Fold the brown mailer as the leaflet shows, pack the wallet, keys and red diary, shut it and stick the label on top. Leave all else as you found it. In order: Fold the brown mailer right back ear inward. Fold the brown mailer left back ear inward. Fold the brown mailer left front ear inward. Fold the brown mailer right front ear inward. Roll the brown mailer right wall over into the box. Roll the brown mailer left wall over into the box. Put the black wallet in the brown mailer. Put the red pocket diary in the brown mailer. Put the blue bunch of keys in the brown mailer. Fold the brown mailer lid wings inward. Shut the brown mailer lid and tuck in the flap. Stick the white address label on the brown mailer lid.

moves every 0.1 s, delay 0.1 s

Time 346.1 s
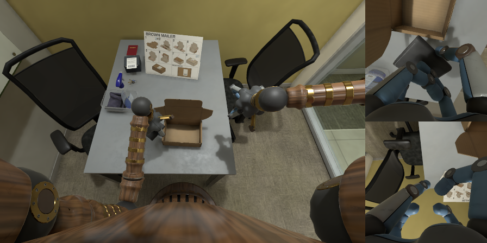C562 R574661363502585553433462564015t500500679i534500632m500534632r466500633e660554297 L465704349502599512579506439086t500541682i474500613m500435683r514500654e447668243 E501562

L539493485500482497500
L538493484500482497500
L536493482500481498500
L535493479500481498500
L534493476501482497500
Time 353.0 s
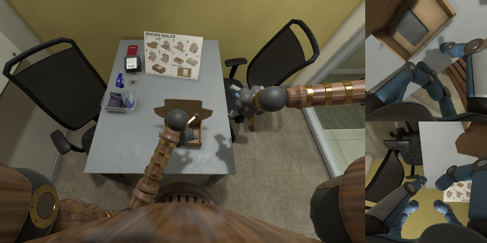C562 R573661364502585553433462564043t500479687i540500650m500541650r459500650e660555297 L498698333501599514600500493107t500552679i474500613m500426679r514500654e450668238 E501562

Rt500446489m500549509
Rt500471490i524501499m500524499r476500499
hold
hold
Ri498500500m500498500r502500500
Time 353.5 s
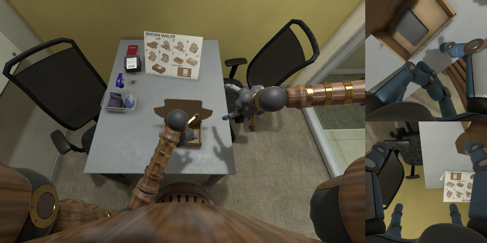C562 R573661364502585553433462564196t500392679i609500679m500609679r391500679e660555297 L498698333501599514600500493107t500552679i474500613m500426679r514500654e450668238 E501562

Rt500512503i492500502m500492502r507500502
Rt500515504i481500505m500484504r519500505
Rt500513503i481500505m500484504r519500505
Rt500509502i481500504m500487503r519500504
Rt500507501i481500503m500491501r519500503
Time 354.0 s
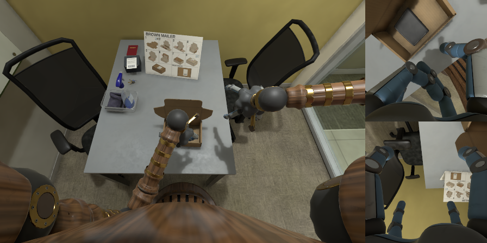C562 R573661364502585553433462564172t500404683i593500683m500596683r406500684e660555297 L498698333501599514600500493107t500552679i474500613m500426679r514500654e450668238 E501562

Rt500506500i481500502m500493500r520500502
Rt500506500i481500501m500494500r520500501
Rt500506499i481500499m500494499r519500499
Rt500508499i481500499m500494499r519500499
Rt500509498i481500498m500495499r519500498
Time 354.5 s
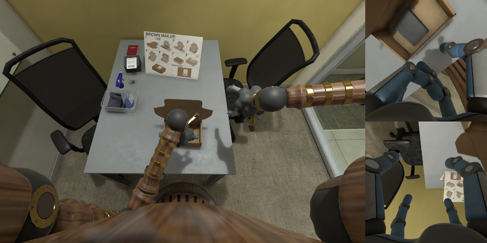C562 R573661364502585553433462564149t500415683i565500686m500583683r436500686e660555297 L498698333501599514600500493107t500552679i474500613m500426679r514500654e450668238 E501562

Rt500511497i481500496m500494498r518500497
Rt500511497i481500496m500494499r517500497
Ri482500495m500494499r515500497
Ri482500494m500494498r514500497
Ri483500493m500495498r513500497
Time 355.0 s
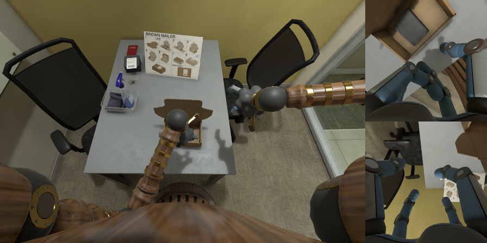C562 R573661364502585553433462564123t500431679i535500681m500574681r463500683e660555297 L498698333501599514600500493107t500552679i474500613m500426679r514500654e450668238 E501562

R498499500i483500492m500496498r511500497
Ri484500491
Ri484500491
Ri485500490
Ri486500489
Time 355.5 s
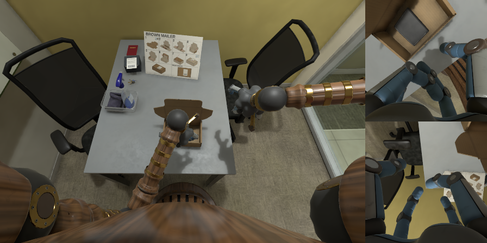C562 R573661364502585553433462564116t500432679i509500669m500568679r477500679e660555297 L498698333501599514600500493107t500552679i474500613m500426679r514500654e450668238 E501562

R503497501501503502500i486500488 L491495507502501499500
R510494505501508507500i487500488e508500483 L477487522505500498500
R515491507501512510500i488500487 L466480531507500498500
R517490506502513510500i489500487 L461478532508500498500
R517490504502513510500i490500486 L459478530508500499500
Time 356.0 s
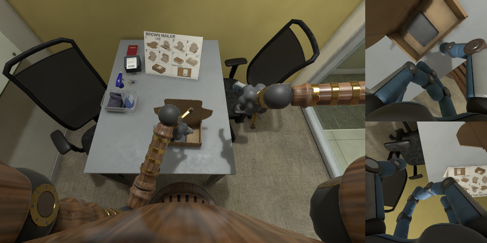C562 R577659366500584554444456570116t500432679i488500651m500568679r477500679e663555291 L490693342503598520600498493107t500552679i474500613m500426679r514500654e450668240 E501562

R517489503502513510500i491500486 L458477528508499499500
R518489502502513510500i491500485 L457477525508499499500
R517489502503513510500i494500487 L456477522508499500500
R518488502503513510500i496500490e509508468 L455476520508500501500
R519487502503513510500i499500492e508507468 L455475518509500501500
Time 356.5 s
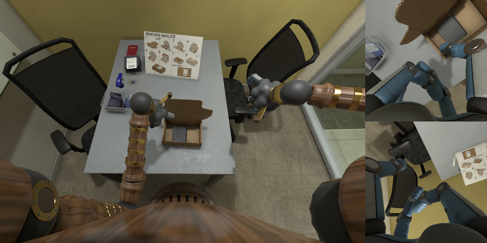C562 R587654368498582557473445579116t500432679i474500629m500568679r477500679e669560273 L467681357505594534600497493107t500552679i474500613m500426679r514500654e447668245 E501562

R520487503504513510500i500500493e506510468 L454474515509499501500
R521487503504513510500i500500494e505510468 L453474512508499501500
R522486504504513510500i501500494e503511470 L453474510508500502500
R523486504504514509500i501500494e503512471 L452474507508500503500
R523486503505513509500e501513471 L463480504506499502500
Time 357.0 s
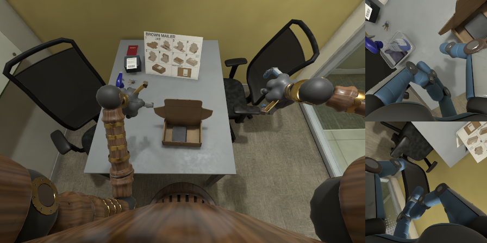C562 R599647371497578563504438578116t500432679i473500618m500568679r477500679e672564256 L443667367504588548600500493107t500552679i474500613m500426679r514500654e444668250 E501562

R524485502505513509500e501511470 L482490501503499501500
R526485501505513509500e499514470
R526485500505513509500e498515471
R520488500505510507500e497512479
R508494500503505503500
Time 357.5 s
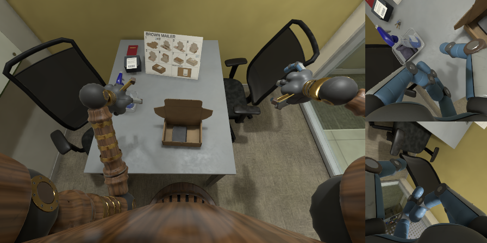C562 R614639372501572569534435568116t500432679i474500614m500568679r477500679e672570240 L433661368502585553600502493107t500552679i474500613m500426679r514500654e443668252 E501562

hold
hold
hold
L499499499
hold
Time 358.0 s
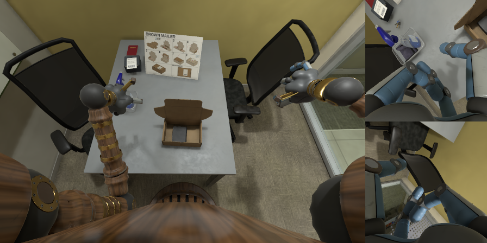C562 R616638373502570571539434564116t500432679i474500614m500568679r477500679e672572237 L433662368502585553600502493107t500552679i474500613m500426679r514500654e443668252 E501562

R499498498
hold
hold
hold
B501500502
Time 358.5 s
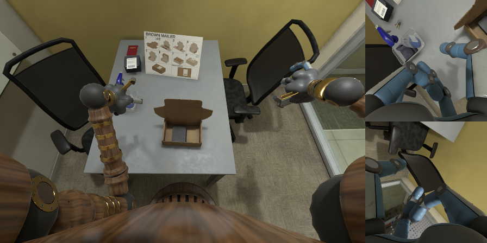C562 R616638373502570571539434564116t500432679i474500614m500568679r477500679e672572237 L433661368502585553600502493107t500552679i474500613m500426679r514500654e443668252 E501562

R499499498 B503501508
B506503517
B509504525
B513506533
B516507542
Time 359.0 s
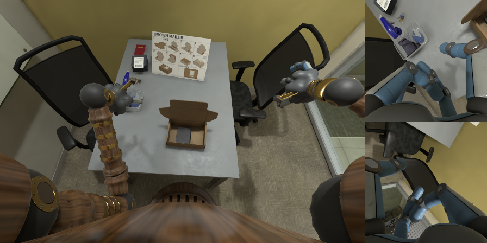C562 R616638373502570571539434564116t500432679i474500614m500568679r477500679e672572235 L433661369502585553600502493107t500552679i474500613m500426679r514500654e443668253 E501562

B518509550
B520510556
B522511562
B524511567
B526513572
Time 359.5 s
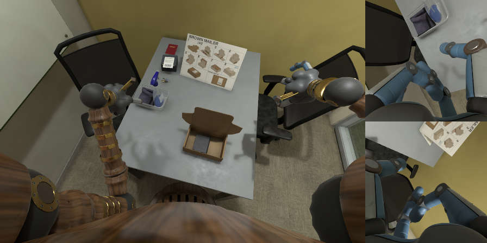C562 R616638373502570571539434564116t500432679i474500614m500568679r477500679e672572231 L433661369502585553600502493107t500552679i474500613m500426679r514500654e444668252 E501562

B527514576
B528514579
B529514581
B529515582
B529515582
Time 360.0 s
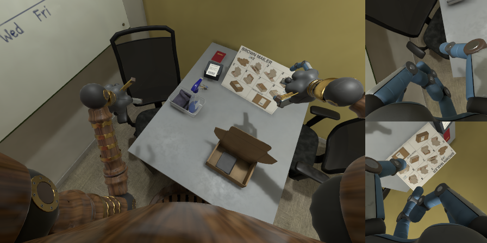C562 R616638372502570571539434565116t500432679i474500614m500568679r477500679e672572230 L433662368502585553600502493107t500552679i474500613m500426679r514500654e444668252 E501562

B529515581
B528514578
B527514575
B525513572
B524512568
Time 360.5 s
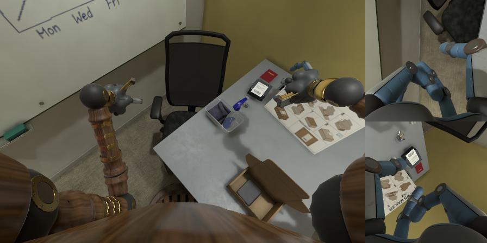C562 R616638372502571571539434565116t500432679i474500614m500568679r477500679e672572230 L433662368502585553600502493107t500552679i474500613m500426679r514500654e444668252 E501562

B522510562
B520509555
R500499499500500500500 B517508548
B515507541
B512506533
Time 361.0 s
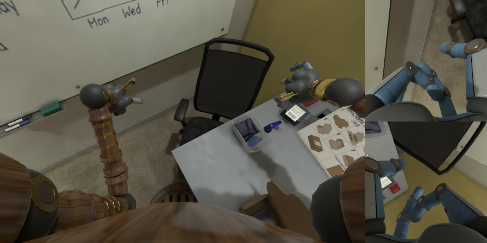C562 R616638372502571571539434565116t500432679i474500614m500568679r477500679e672572233 L433662368502585553600502493107t500552679i474500613m500426679r514500654e444668251 E501562

B509504525
B506502516
B503501507
hold
R499499498
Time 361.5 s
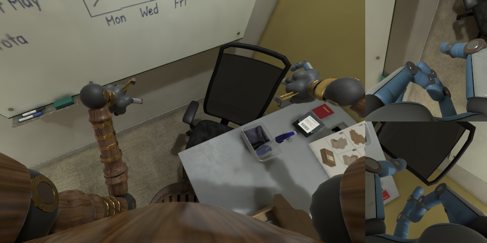C562 R616638372502571571539434565116t500432679i474500614m500568679r477500679e672572236 L434661368502585553600502493107t500552679i474500613m500426679r514500654e443668251 E501562

hold
hold
hold
hold
hold
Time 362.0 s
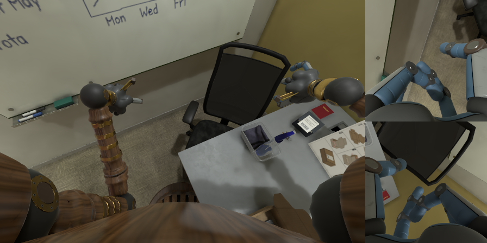C562 R616638373502571571539434565116t500432679i474500614m500568679r477500679e672572237 L433662368502585553600502493107t500552679i474500613m500426679r514500654e443668252 E501562

hold
E496500
E478498
E449494
E415490
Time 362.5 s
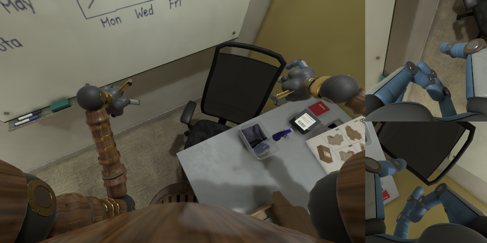C561 R609638378499571571536434566116t500432679i474500614m500568679r477500679e671572245 L427662365499585553600502498107t500552679i474500613m500426679r514500654e442668249 E498562

E385486
E364483
E355482
E357483
E371485
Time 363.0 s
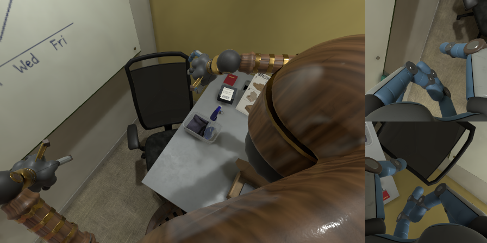C557 R500639412456571555488434574116t500432679i474500614m500568679r477500679e630573345 L363663291467585541580502559107t500552679i474500613m500426679r514500654e445670209 E461557

E396488
E430491
hold
hold
hold
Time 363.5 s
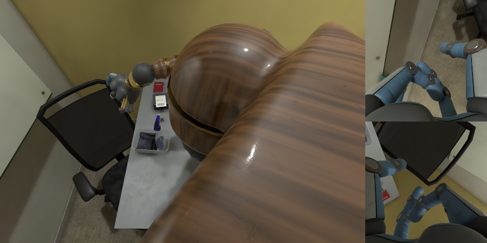C554 R421640393436571530456434561116t500432679i474500614m500568679r477500679e567574389 L352664223452585523546502589107t500552679i474500613m500426679r514500654e462671185 E435554

hold
hold
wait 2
R499496517498507502500
R497493536495514503500
R497493544493516504500e495506501
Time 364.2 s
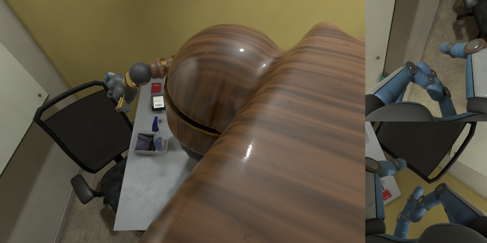C554 R419639397437570532461435565116t500432679i474500614m500568679r477500679e566575390 L352664222452585522545502589107t500552679i474500613m500426679r514500654e462671185 E434554

R497492544494516504500e494506502
R499492543495516504500e492507502
R500493541494516504500e492508502
R501492541494517504500e492510502
R503493541495517504500e491510502
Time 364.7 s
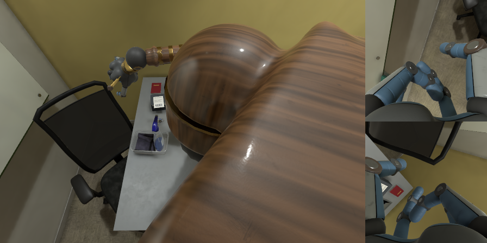C554 R418636422443571541488443581116t500432679i474500614m500568679r477500679e563579390 L352664222452585522545502589107t500552679i474500613m500426679r514500654e462671185 E434554

R503494541495516504500e492509502
R504494541495516504500e490507503
R505494540495517504500e489508503
R507494539495517504500e489507503
R507494539495516505500e489506503
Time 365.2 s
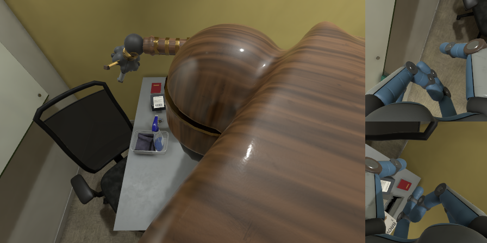C554 R421633445452572550519453586116t500432679i474500614m500568679r477500679e558583392 L352664222452585522545502589107t500552679i474500613m500426679r514500654e463671185 E434554

R508495539495516505500e487504504
R509495538495516504500e487503504
R509494537496516504500e484502505
R510495536496517504500e484502505
R511495536495517505500e484502505
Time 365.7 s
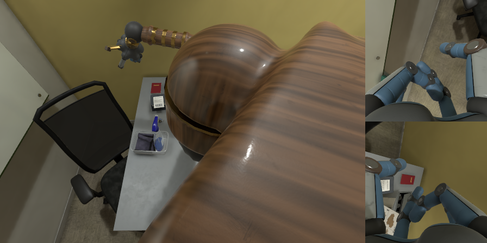C554 R426632468462574555548464580116t500432679i474500614m500568679r477500679e552584393 L352664222452585522545502589107t500552679i474500613m500426679r514500654e463671185 E434554

R512495536495516505500e484500505
R512495536496516505500e483500505
R512495536496516505500e482500505
R512495535496516505500e481499505
R512493535497517505500e480497505
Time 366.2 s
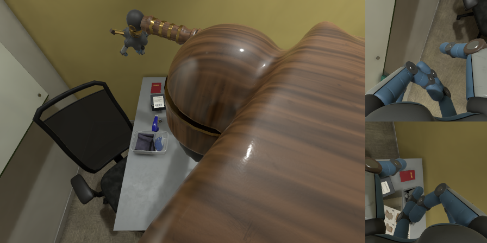C554 R433630488472577558573478565116t500432679i474500614m500568679r477500679e544584396 L352664221452585522545502589107t500552679i474500613m500426679r514500654e463671185 E434554

R513493535497517506500e479497505
R513494534497516506500e479496505
R514496531496516505500e476494506
R515497528495516504500e475494505
R515498527495516504500e474491505
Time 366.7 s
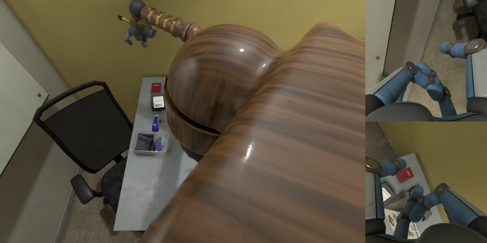C554 R440628507482580558591491540116t500432679i474500614m500568679r477500679e534582399 L352664221452585522545502589107t500552679i474500613m500426679r514500654e463671185 E434554

R515500525494516504500
R515499522494514504500
R510498512497509502500
hold
R501498498
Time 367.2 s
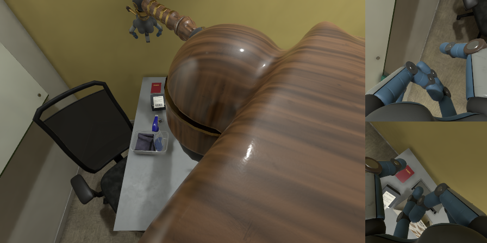C554 R447629518490584553598500518116t500432679i474500614m500568679r477500679e522577401 L352664221452585522545502589107t500552679i474500613m500426679r514500654e463671184 E434554

hold
hold
R500501498 L500502499
R500504498e496505500 L500505499e498505500
R501508498e497510500 L500509498e497511500
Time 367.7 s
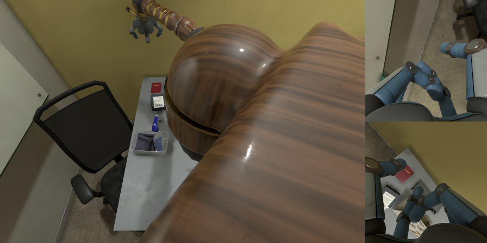C554 R447630518490584553598500518116t500432679i474500614m500568679r477500679e522578401 L352664221452585522545502589107t500552679i474500613m500426679r514500654e463670185 E434554

R501512498e497514500 L501513498e497515500
R501515498e496517500 L501516498e498517500
R501518498e496520500 L501520499e499519500
R501522498e495522500 L500524499e501520500
R500524498e495523500 L500525498e502520500
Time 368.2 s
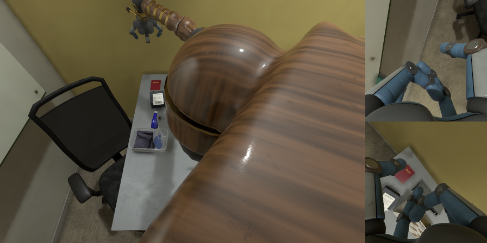C554 R447630518490584554598500519116t500432679i474500614m500568679r477500679e522577401 L352665221452585522545502589107t500552679i474500613m500426679r514500654e463669185 E434554

R500520498e495522500 L501522498e500520500
R501518498e496521500 L501520499e499521500
R501518498e496520500 L501520499e498521500
R501519498e496521500 L500520499e498521500
R501517499e496520500 L500519499e497520500
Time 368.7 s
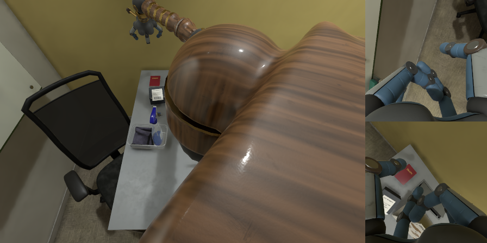C554 R447631518490584554598500518116t500432679i474500614m500568679r477500679e522577401 L352666221452585522545502589107t500552679i474500613m500426679r514500654e464669185 E434554

R500518499e496520500 L500519498e498520500
R500518498e496519500 L501519498e498520500
R501519498e496520500 L501520499e499520500
R501518498e496520500 L501520499e498520500
R501518498e496520500 L501519499e497521500
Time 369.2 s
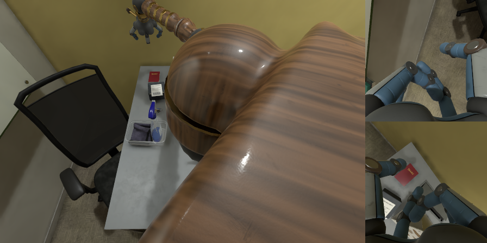C554 R447631518490584554598500518116t500432679i474500614m500568679r477500679e522577401 L352666221452585522545502589107t500552679i474500613m500426679r514500654e464670185 E434554

R500519498e496521500 L500520498e498521500
R501518499e496521500 L500520498e498520500
R500518499e496520500 L500520499e498520499
R501517498e496519500 L501519499e497520499
R501519498e496521500 L501520499e498520500
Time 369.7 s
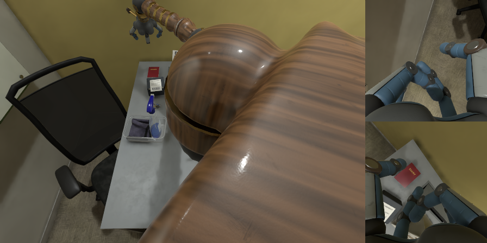C554 R447631518490584554598500519116t500432679i474500614m500568679r477500679e521577401 L352666221452585522545502589107t500552679i474500613m500426679r514500654e464670185 E434554

R501518498e496521500 L500519498e498520500
R500519498e496520500 L500520499e499520500
R500518498e496519500 L501519499e498520500
R501518499e496520500 L501520499e498520500
R501518499e496520500 L500520499e498520500
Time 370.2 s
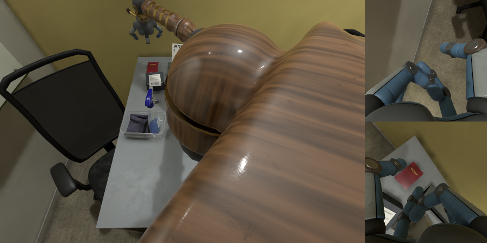C554 R447631518490584554598500518116t500432679i474500614m500568679r477500679e521577401 L352666221452585522545502589107t500552679i474500613m500426679r514500654e464669185 E434554

R501518498e496520500 L500520499e498520500
R500517498e497520500 L500518498e497520500
R500518498e496520500 L501519499e498520500
R501518499e496520500 L501519499e498520500
R501518499e496520500 L501520499e498520500
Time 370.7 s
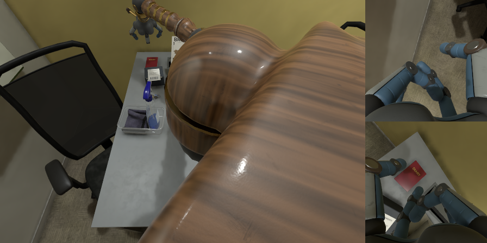C554 R447631518490584554598500519116t500432679i474500614m500568679r477500679e521577401 L352666222452585522545502589107t500552679i474500613m500426679r514500654e464670185 E434554

R501518499e497521500 L500520499e498520500
R500518498e497520500 L500519499e498520500
R500516498e497519500 L500517499e496520500
R501512498e497517501 L501514499e493520500
R501508499e497513501 L501510499e494515500
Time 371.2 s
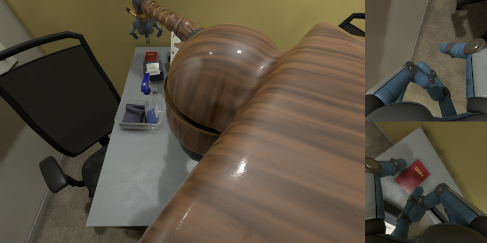C554 R447629518490584554598500519116t500432679i474500614m500568679r477500679e522578401 L352664222452585522545502589107t500552679i474500613m500426679r514500654e463671185 E434554

R501505499 L500506498e497508500
hold
hold
hold
hold
hold
